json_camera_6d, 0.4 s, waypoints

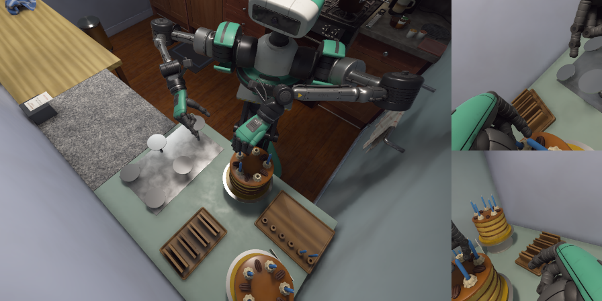R -88 -97 756, 69 58 43, -35 79 -50, 60, tips 15 -5 124, 15 98 125, 6 44 74, -10 40 66, -22 39 60. L 53 -11 711, -10 57 81, 78 -46 42, 10, tips 16 -29 124, 15 -65 126, 7 -43 70, -10 -40 62, -21 -40 57. Base. Camera 887, 1 -50 -87
{"right": {"position": [-0.088, -0.097, 0.756], "rotation": [0.630, -0.190, -0.753, -0.353, 0.794, -0.495], "gripper": 0.060, "thumb": [0.015, -0.005, 0.124], "index": [0.015, 0.098, 0.125], "middle": [0.006, 0.044, 0.074], "ring": [-0.010, 0.040, 0.066], "little": [-0.022, 0.039, 0.060]}, "left": {"position": [0.053, -0.011, 0.711], "rotation": [-0.616, -0.676, 0.403, 0.781, -0.461, 0.420], "gripper": 0.010, "thumb": [0.016, -0.029, 0.124], "index": [0.015, -0.065, 0.126], "middle": [0.007, -0.043, 0.070], "ring": [-0.010, -0.040, 0.062], "little": [-0.021, -0.040, 0.057]}, "base": [0.000, 0.000, 0.000]}

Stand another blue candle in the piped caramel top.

{"right": {"position": [-0.088, -0.097, 0.756], "rotation": [0.630, -0.191, -0.753, -0.353, 0.794, -0.496], "gripper": 0.060, "thumb": [0.015, -0.004, 0.124], "index": [0.015, 0.098, 0.125], "middle": [0.006, 0.044, 0.073], "ring": [-0.010, 0.040, 0.065], "little": [-0.022, 0.039, 0.060]}, "left": {"position": [0.059, -0.016, 0.689], "rotation": [-0.630, -0.668, 0.396, 0.771, -0.478, 0.420], "gripper": 0.008, "thumb": [0.016, -0.030, 0.124], "index": [0.015, -0.064, 0.125], "middle": [0.007, -0.043, 0.072], "ring": [-0.010, -0.040, 0.065], "little": [-0.021, -0.040, 0.058]}, "base": [0.000, 0.000, 0.000]}
